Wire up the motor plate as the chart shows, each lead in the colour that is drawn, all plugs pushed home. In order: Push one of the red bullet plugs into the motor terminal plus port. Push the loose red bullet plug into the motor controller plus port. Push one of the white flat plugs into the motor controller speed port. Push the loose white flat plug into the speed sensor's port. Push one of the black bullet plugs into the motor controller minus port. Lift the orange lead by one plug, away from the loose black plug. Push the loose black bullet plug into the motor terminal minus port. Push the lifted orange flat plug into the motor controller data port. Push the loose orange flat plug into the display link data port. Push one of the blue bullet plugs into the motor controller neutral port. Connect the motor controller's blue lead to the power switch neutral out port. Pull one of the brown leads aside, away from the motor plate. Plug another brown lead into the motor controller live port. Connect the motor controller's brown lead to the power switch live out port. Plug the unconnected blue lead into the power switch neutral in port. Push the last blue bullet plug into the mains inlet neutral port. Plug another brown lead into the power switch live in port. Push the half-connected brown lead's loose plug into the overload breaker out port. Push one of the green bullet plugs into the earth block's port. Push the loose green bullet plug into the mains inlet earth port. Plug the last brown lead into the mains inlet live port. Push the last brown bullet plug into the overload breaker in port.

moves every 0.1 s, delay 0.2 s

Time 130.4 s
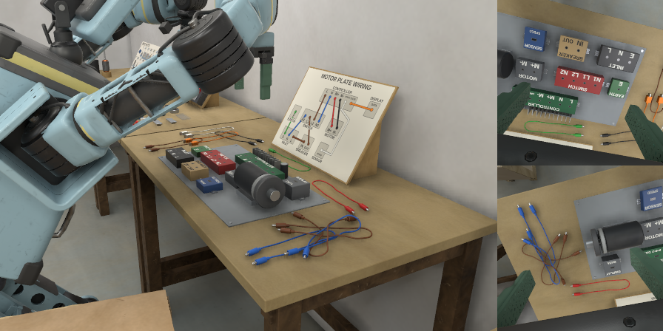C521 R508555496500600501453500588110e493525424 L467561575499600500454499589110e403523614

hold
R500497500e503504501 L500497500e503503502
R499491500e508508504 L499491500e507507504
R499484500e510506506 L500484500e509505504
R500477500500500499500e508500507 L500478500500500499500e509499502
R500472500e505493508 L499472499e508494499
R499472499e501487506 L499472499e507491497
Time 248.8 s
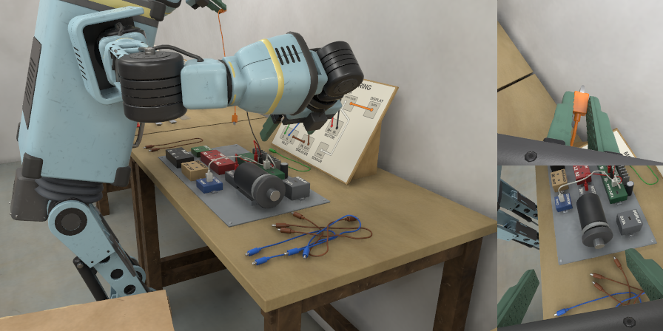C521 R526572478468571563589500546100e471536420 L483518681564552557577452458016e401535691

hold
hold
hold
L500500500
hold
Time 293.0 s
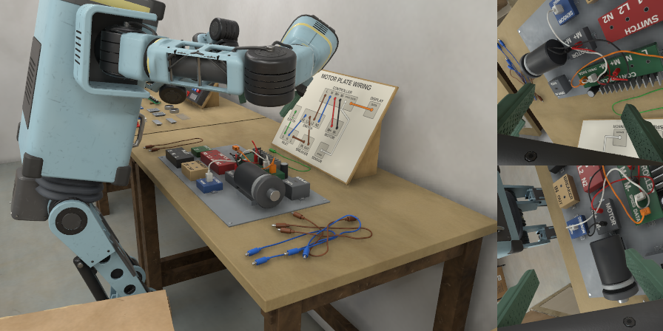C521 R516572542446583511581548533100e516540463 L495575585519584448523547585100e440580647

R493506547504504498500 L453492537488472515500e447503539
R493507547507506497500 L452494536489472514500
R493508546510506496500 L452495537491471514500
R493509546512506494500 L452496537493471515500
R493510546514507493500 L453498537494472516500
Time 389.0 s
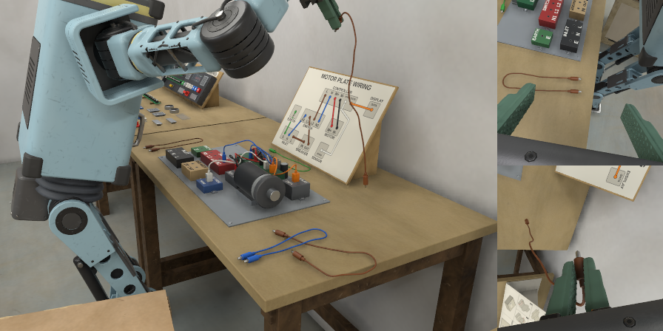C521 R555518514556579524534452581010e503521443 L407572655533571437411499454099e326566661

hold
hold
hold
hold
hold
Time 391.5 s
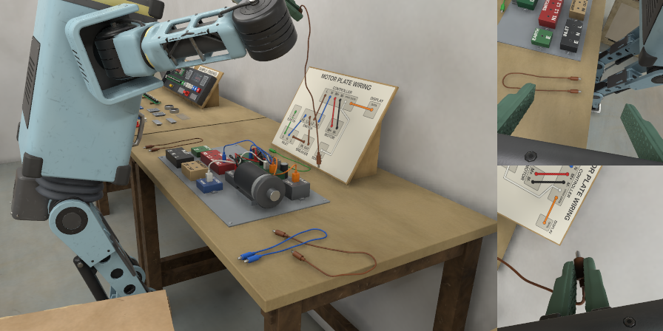C521 R538516559571551548497434575010e514517461 L407572655532571437411499454099e326566661

R478500551504494495500e511493544
R478500551503494497500
R477499550503494497500
R478499550502494497500
R478500550500495498500
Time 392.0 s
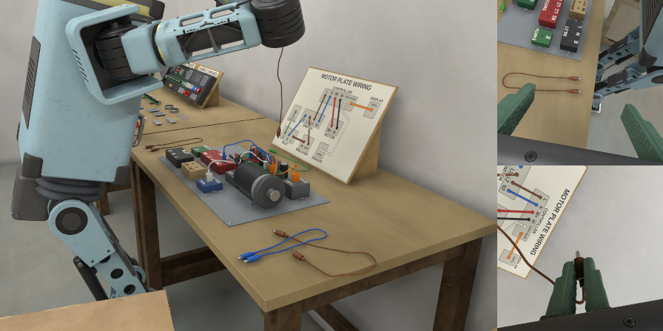C521 R525516588569541560483429569010e521514485 L407572655532571437411499454099e326566662

R478500551500495499500
R478501551499495499500
R478502550498495498500
R477504550497496498500
R478507550496496499500
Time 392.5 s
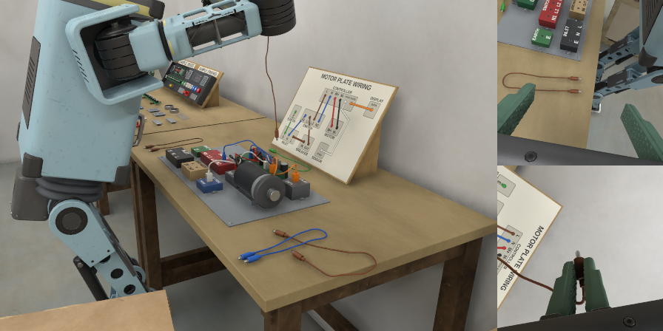C521 R513517616564540566474430567010e519511513 L408572655532571437411499454099e326566662

R480514548494496498500
R482520543493496497500
R485526534492496497500
R488530525492496496500
R491533517491496496500
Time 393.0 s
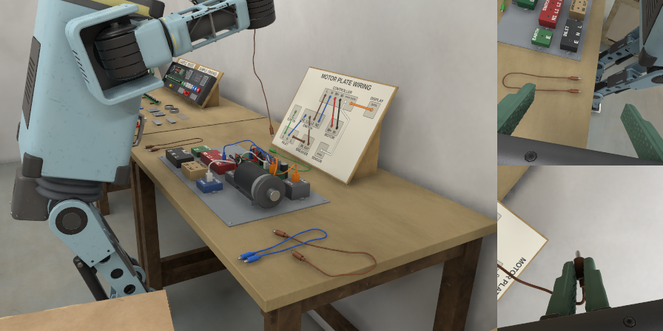C521 R502524641561544565467439572010e509510538 L407572655532571437411499454099e326566662

R493534510490496496500
R494537502490496496500
R495541494490496495500
R499544484489496495500
R503546475489496495500
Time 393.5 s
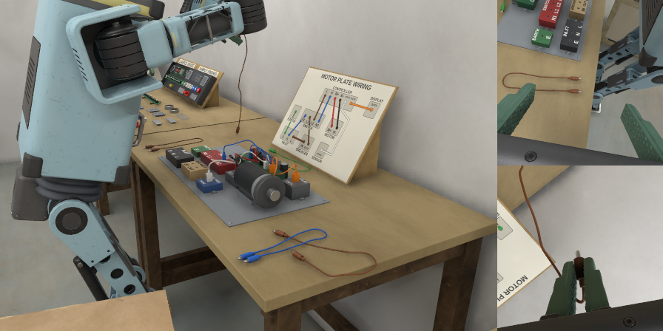C521 R497543647561550561457456579010e504515547 L407572655533571437411499454099e326566661

R505545466489496495500
R506543459489496496500
R506541455490495496500
R505541453490495497500
R505541454490495498500
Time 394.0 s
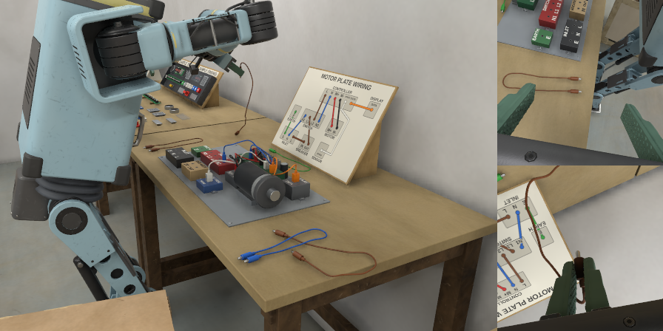C521 R499567630561556556447476582010e511521541 L407572655533571437411500454099e326566661

R504542458491495498500
R503543464492495499500
R503544470492495500500
R503540474493496500500
R502536476495497500500
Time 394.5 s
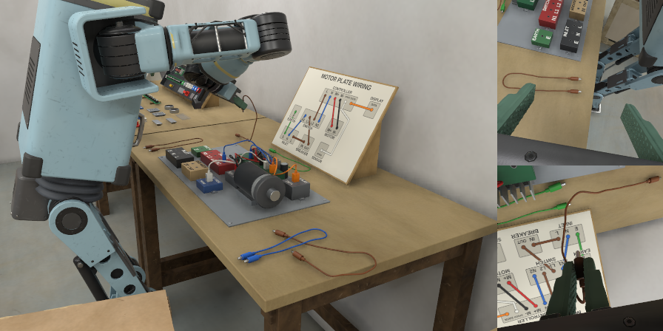C521 R502591608558563552438492578010e518528527 L407572655533571437411500454099e326566661

R502531479496498500500
R501527482496497500500
R501526489497497501500
R501526496498498501500
R500523499498499500500
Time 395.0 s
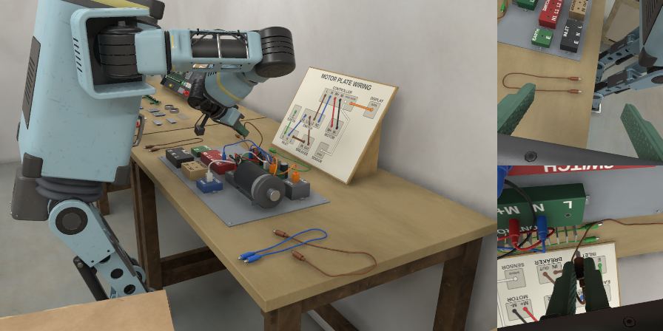C521 R503609596555567550434499575010e521536520 L407572655533571437411500454099e326566661

R500517500
R500508500
hold
hold
R500504501
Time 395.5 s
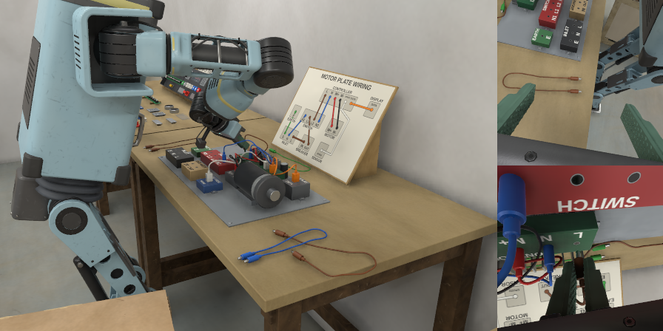C521 R503618596554569549433500574010e520542520 L407572655533571437411499454099e326566661

R500507503
R500507502
R501504501
R500503500
R500503500
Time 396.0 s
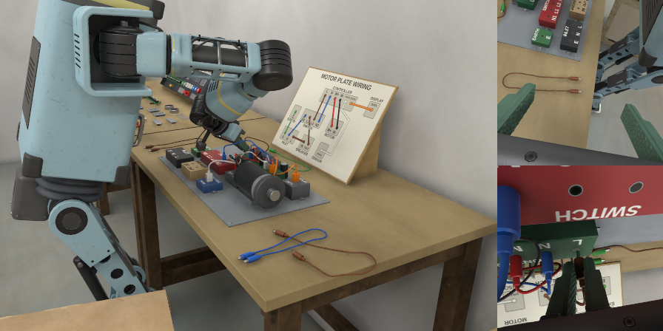C521 R503620596554569549433500574010e520544521 L407572655533571437411499454099e326566661

R500504500
R500504500
hold
hold
R498503500
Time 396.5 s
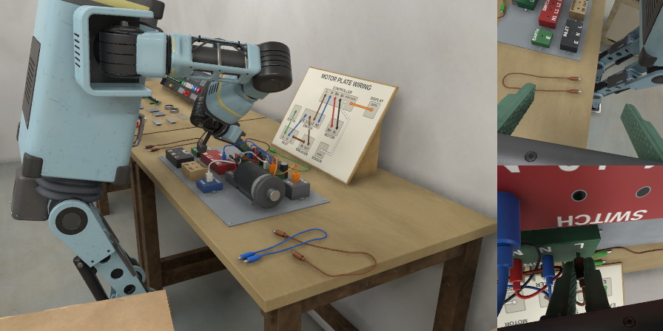C521 R504621596555568549433500574010e519545521 L408572655533571437411499454099e326566661

R498505500
R498507500
R498509500
R498510499e499502502
R498512500e499500504
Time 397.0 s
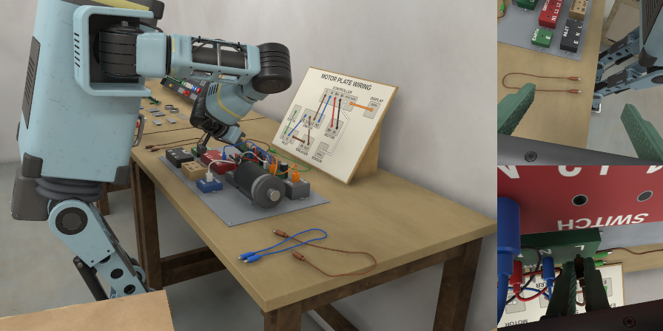C521 R504622596555567549433501574010e519545521 L407572655533571437411500454099e326566661

R498511500e498497507
R498513500e498497508
R498515500e498498508
R501501501500500500500e500500499
R500501500499500502500e501502495
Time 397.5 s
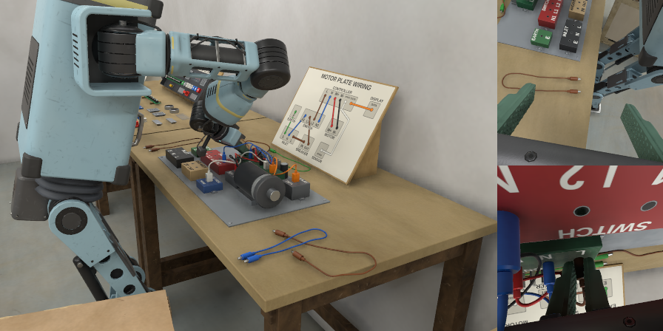C521 R504623596556566550433501574010e518544524 L407572655533571437411500454099e326566661

Re501500497
hold
hold
hold
R499501500499499501511
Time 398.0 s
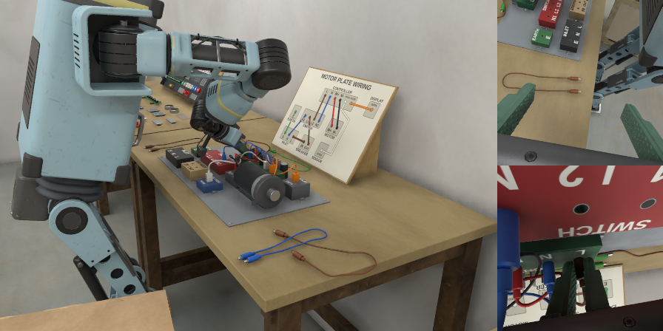C521 R504623596555567549433500574010e519544523 L407572655533571437411500454099e326566661

R498501500499499502500
hold
R500500500
R500499500
R497486497
R492469492500500500519
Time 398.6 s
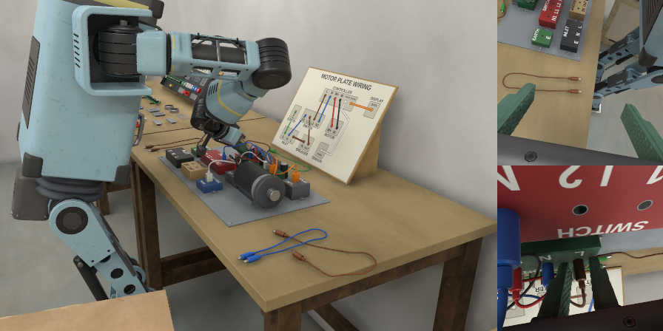C521 R503623596554569549433500574021e519543523 L407572655533571437411500454099e326566661

R489455487498501500500
R488448483494502499500
R494453470486505498500
R502464454477508498500
R508476444471512499500
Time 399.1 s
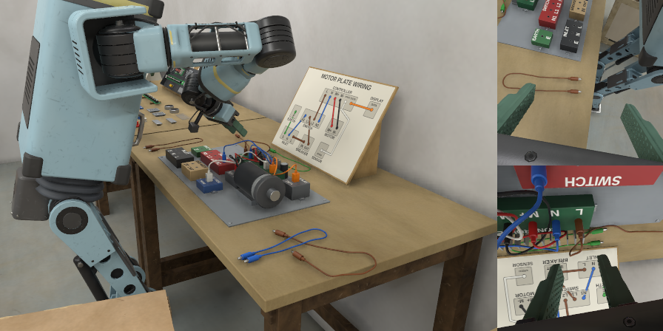C521 R499602589555571544434505575040e520530521 L407572655533571437411500454099e326566661

R511485440468515500500
R512490439468518503500
R513493439469521505500
R514495438472523508500e502494482
R514497437475526511500
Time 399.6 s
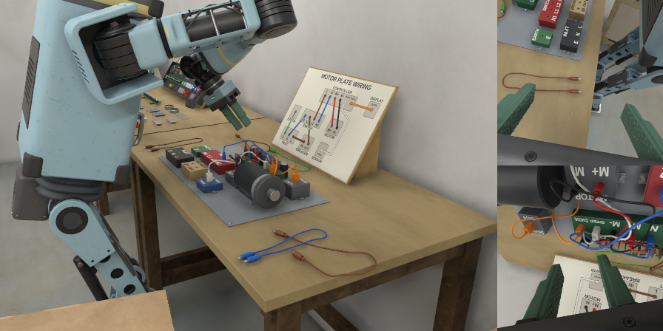C521 R504592559558581487453546576040e519514516 L407572655533571437411499454099e326566661

R514498437482528514500
R515500437488529517500
R515502437495528519500
R514503437502527521500e488508417
R513503439509525522500e478508417
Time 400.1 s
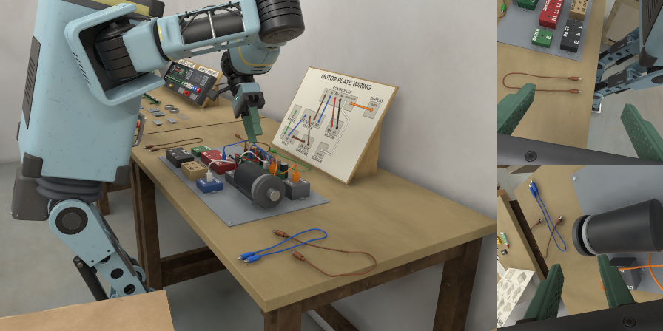C521 R512591525517578440475563574040e522514495 L407572655533571437411500454099e326566661

R513504442514523522500e470514420
R513506442517521522500e464523426
R515504440520519521500e460523437
R514508441522515519500e463522452
R512508443521512516500
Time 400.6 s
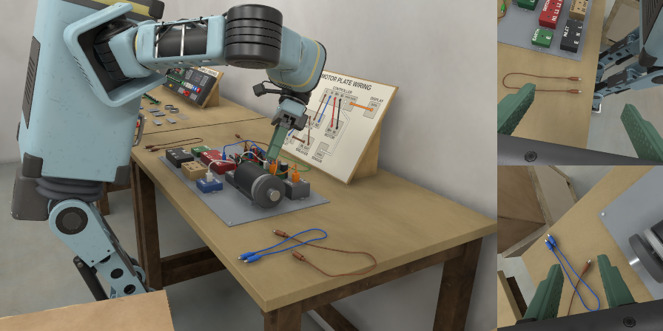C521 R519593492459584465490535593040e508522451 L407572655533571437411500454099e326566661

R510508452517508513500
R508507463512505509500
R505504479506502505500
R502502492
R501500499500500500500
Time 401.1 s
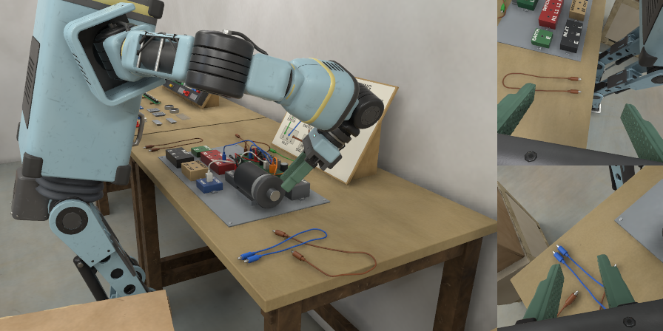C521 R525597466435576501504502600040e495531434 L408572655533571437411500454099e326566661

R500500501
R500500501500500499493
R499500512499501497500
R496500528499503494500
R493499544499505491500
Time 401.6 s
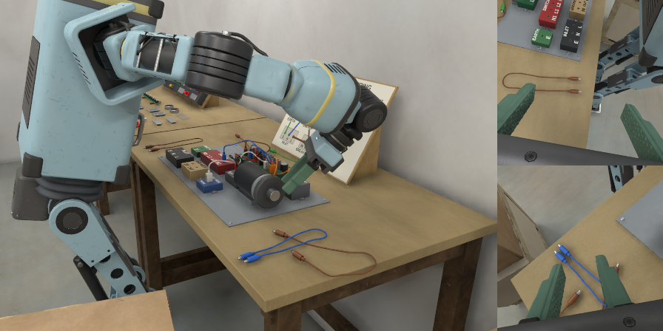C521 R525597466435576502504501600033e494531434 L408572655533571437411499454099e326566661

R492499554499507488500
R492499559499509486500
R491499561498510485500
R491498561497511485500e513490512
R491498561497512485500e519486520
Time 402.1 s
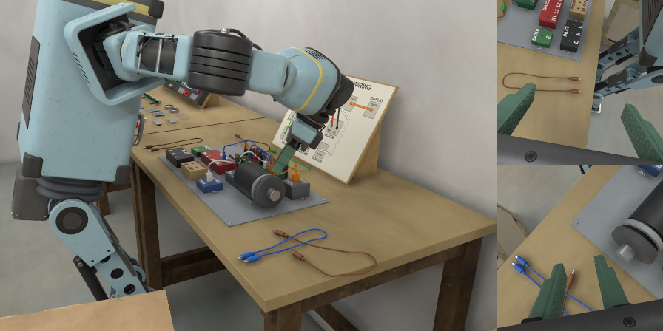C521 R521596492453588507516501599033e495530434 L407572655533571437411499454099e326566661

R491498561496512485500
R491498561496512485500
R491498561496513487500
R492499561496513489500e531481556
R492499561496513491500e528480563
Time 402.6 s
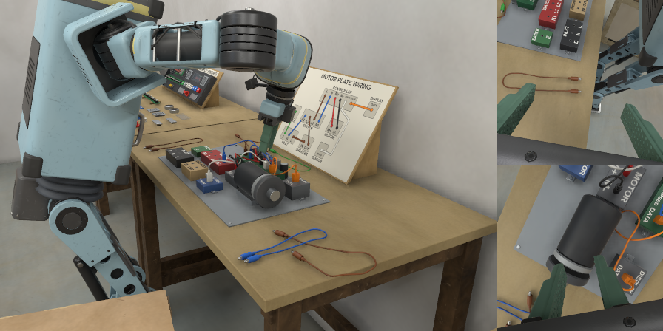C521 R516595525480598506538502593033e506523447 L407572655532571437411499454099e326566661

R491499561497513493500e523484567
R491500561498514495500e517489566
R491500561499514497500e511494564
R491499561502514500500e506499558
R491502561504514503500e503505552
